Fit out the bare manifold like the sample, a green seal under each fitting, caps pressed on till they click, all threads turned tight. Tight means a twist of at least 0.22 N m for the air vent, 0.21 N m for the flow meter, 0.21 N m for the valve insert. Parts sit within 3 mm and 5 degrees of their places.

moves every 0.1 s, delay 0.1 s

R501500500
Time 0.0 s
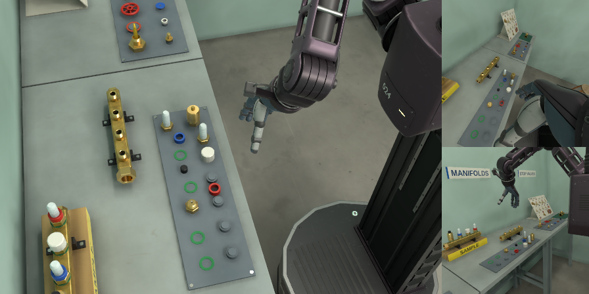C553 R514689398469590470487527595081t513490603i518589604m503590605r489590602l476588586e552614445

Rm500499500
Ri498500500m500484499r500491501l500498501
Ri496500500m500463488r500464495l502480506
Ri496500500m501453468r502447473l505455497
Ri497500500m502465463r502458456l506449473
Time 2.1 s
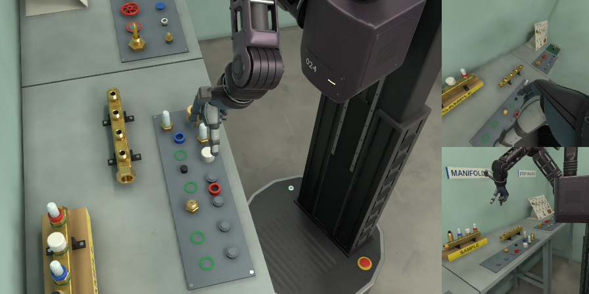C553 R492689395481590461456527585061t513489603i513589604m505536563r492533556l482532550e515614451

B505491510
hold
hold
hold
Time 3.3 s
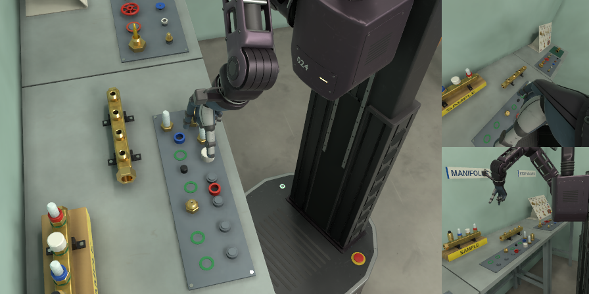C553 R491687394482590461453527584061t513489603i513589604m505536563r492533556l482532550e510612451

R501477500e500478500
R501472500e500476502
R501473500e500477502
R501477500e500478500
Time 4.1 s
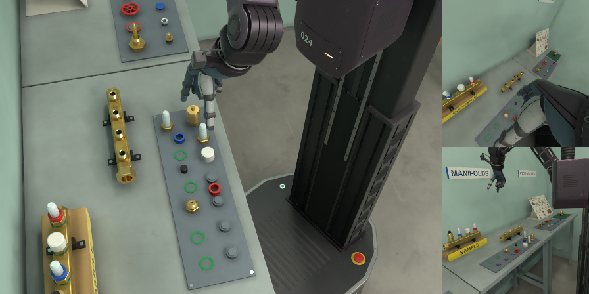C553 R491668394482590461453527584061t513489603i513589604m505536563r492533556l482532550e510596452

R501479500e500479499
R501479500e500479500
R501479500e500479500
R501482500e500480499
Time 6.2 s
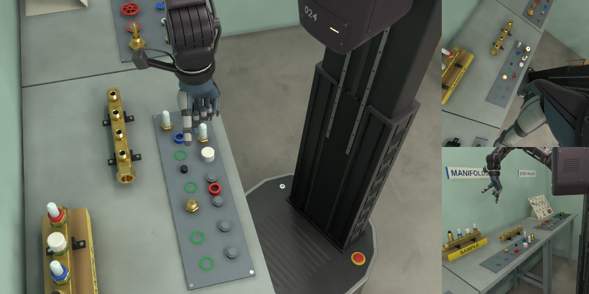C553 R489685389501570428526569567061t513489603i513589604m505536563r492533556l482532550e476602458

R497556511486545462500e452566536
R496557518488550460500e460570543
R494555526491552461500e470571551
R493554535494553461500
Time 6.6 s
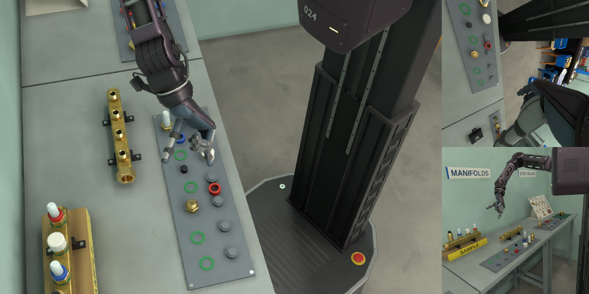C553 R486706393486561422585548522061t513489603i513589604m505536563r492533556l482532550e462623469

R492553544496554462500
R490551552498554464500e501556562
R490545558499552468500e509546562
R492538561500548473500e515536559
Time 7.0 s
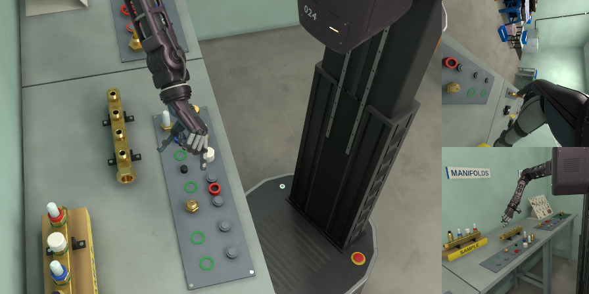C553 R480730417464573442580492440061t513489603i513589604m505536563r492533556l482532550e458654500

R494533562501544477500e518526552
R496526560501539482500e519517545
R497519555501533486500e518509539
R499514547501527490500e516505532
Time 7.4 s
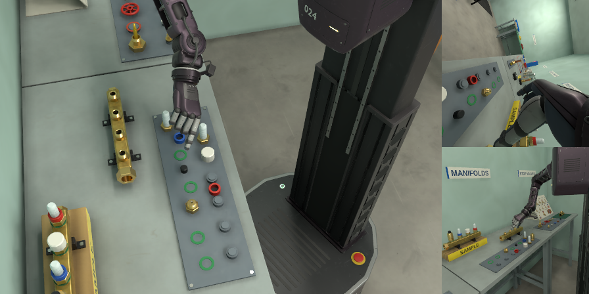C553 R478742443460585466529477407061t513489603i513589604m505536563r492533556l482532550e466661520

R499510537501521493500e513502524
R500506524500514496500e508500515
R500502511500507498500
R501501503
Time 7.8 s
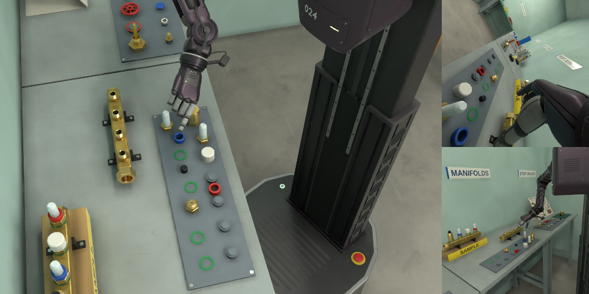C553 R478745455460588475506476403061t513489603i513589604m505536563r492533556l482532550e469662526

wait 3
R500499499
Rt500504501i500496501
R500501499499502499500t500509499i500490498
R501502498498505497500t500511496i500486492
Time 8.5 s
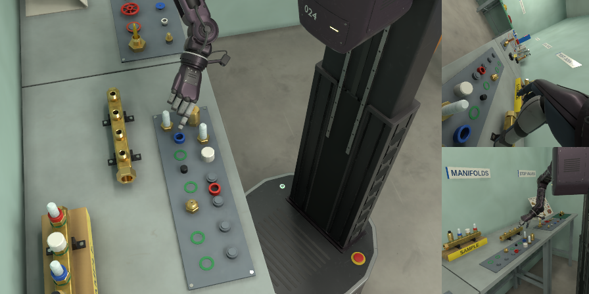C553 R477746455460588476504476403053t513494604i513583605m505536563r492533556l482532550e469662527

R500504497498510494500t500513490i500486487e503508501
R499505496497514492500t500512488i500490489e505511502
R499507494497517489500t500512491i500492495e504513499
R498507493497520487500t500506495i500497498
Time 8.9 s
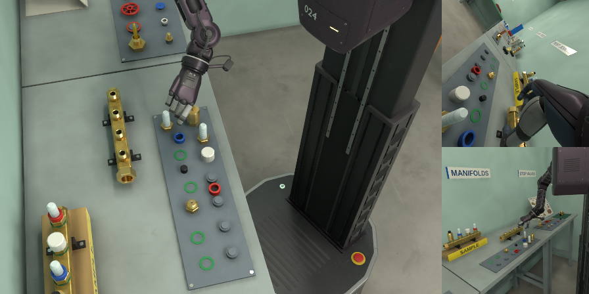C553 R477748454465591479487473405031t513509594i513568592m505536563r492533556l482532550e470665527

R498508492498522486500i500497500
R498509492500523486500t500502499i500498499
R498509492501523486500t500509498i501491497m500500498r500501498l500501499
R498510492501523487500t500503499i500497499m501500500r500500499l500501500
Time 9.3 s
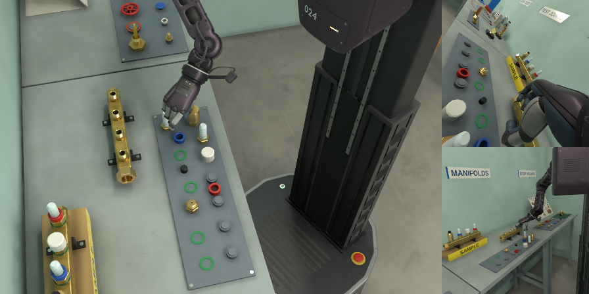C553 R476751452479597486453477415024t513514590i513564591m505536562r492533556l482532550e470670523

R498511492502523488500t501510498i501490497m501500498r500500498l500501498
R498513492504523489500t500497501i499504502m500500501r500500501l500500501e496512478
R498517493505523490500e497514475
R498520493505522492500i499507502l500500501e500516476
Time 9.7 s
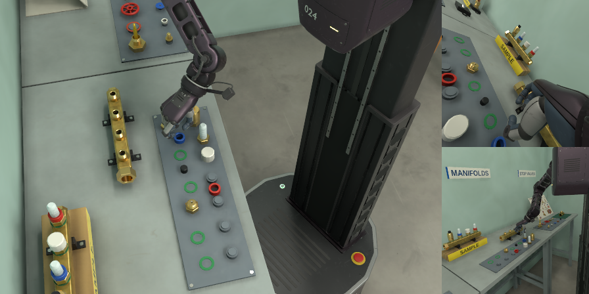C553 R476757449493600495424491436016t513519590i514559590m505536562r492534555l482533550e469675516

R499522495504518494500e503517480
R500522497502512497500e504515484
R501518498501507499500
R501512499
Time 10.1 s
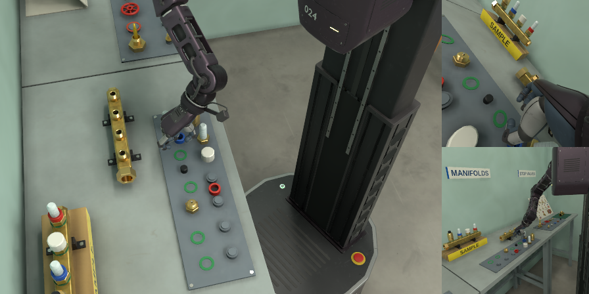C553 R475767447500600500411500455022t513516590i514564591m505536562r492534555l482533550e470683506

R501507499500501500500
R501503499
hold
R500500500
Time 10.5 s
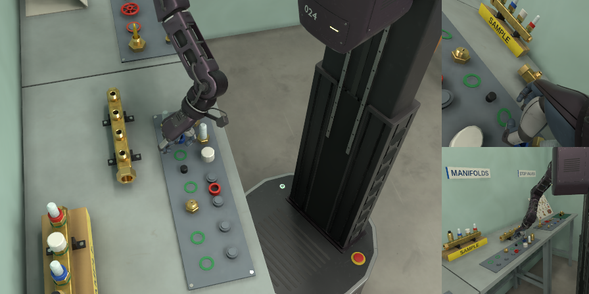C553 R475769447500600500410500456022t513516590i514564591m505536562r492534555l482533550e471684505

hold
hold
R501500499
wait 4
R502499499
hold
hold
R501500500
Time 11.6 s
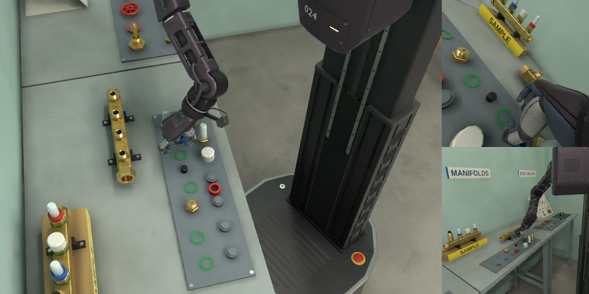C553 R476769447500600500410500456022t513516590i514564591m505536562r492534555l482533550e471684505

hold
R501502500
R501506501
R502511501
R502515501
R501517501
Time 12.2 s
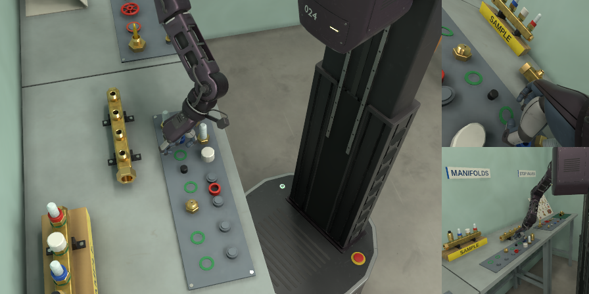C553 R476772448500600500410500456022t513516590i514564591m505536562r492534555l482533550e472686505

R501515500
R501510499
R501505499
R501504500
